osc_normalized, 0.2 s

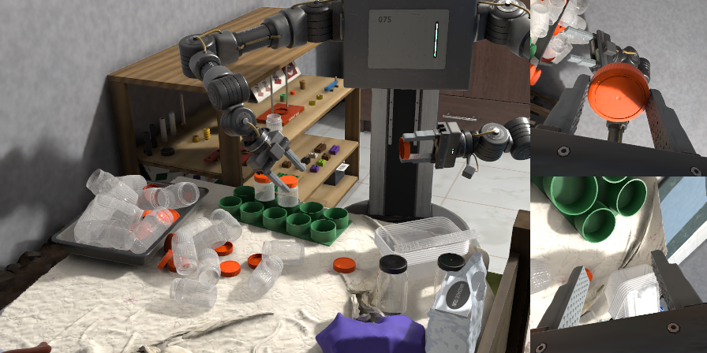R 485 -270 175, -14 61 -78, -76 44 48, 62. L 480 11 268, 26 -97 0, 26 7 96, 55. Base. Camera 1983 2 923, -88 -20 -44, -20 98 -5

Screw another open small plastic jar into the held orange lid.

[-0.014, -0.195, -0.085, -0.217, -0.033, -0.049, -0.13, 0.000, 0.000, 0.000, 0.000, 0.000, 0.000, 0.18, 0.000, 0.000, 0.000]
